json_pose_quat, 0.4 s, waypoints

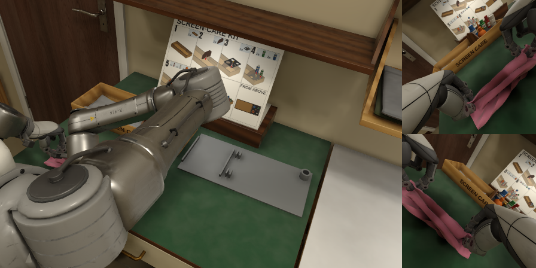R 480 49 21, 1 0 -100, 99 16 1, 2, tips 17 43 133, 25 60 135, 7 62 135, -11 46 61. L 481 244 21, 2 0 -100, -99 16 -2, 1, tips 18 -44 133, 25 -61 135, 7 -61 135, -11 -46 62. Base. Camera -63 -428 800, 72 24 -65, 39 -92 9
{"right": {"position": [0.480, 0.049, 0.021], "rotation": [0.003, 0.649, 0.761, 0.002], "gripper": 0.002, "thumb": [0.017, 0.043, 0.133], "index": [0.025, 0.060, 0.135], "middle": [0.007, 0.062, 0.135], "ring": [-0.011, 0.046, 0.061]}, "left": {"position": [0.481, 0.244, 0.021], "rotation": [0.006, -0.649, 0.761, -0.007], "gripper": 0.001, "thumb": [0.018, -0.044, 0.133], "index": [0.025, -0.061, 0.135], "middle": [0.007, -0.061, 0.135], "ring": [-0.011, -0.046, 0.062]}, "base": [0.000, 0.000, 0.000]}

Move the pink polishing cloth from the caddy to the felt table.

{"right": {"position": [0.483, 0.049, 0.019], "gripper": 0.010, "thumb": [0.016, 0.036, 0.134], "index": [0.025, 0.065, 0.135], "middle": [0.007, 0.066, 0.135], "ring": [-0.011, 0.044, 0.070]}, "left": {"position": [0.485, 0.243, 0.019], "rotation": [0.006, -0.648, 0.761, -0.007], "gripper": 0.008, "thumb": [0.016, -0.037, 0.134], "index": [0.026, -0.064, 0.135], "middle": [0.007, -0.065, 0.135], "ring": [-0.011, -0.044, 0.070]}}
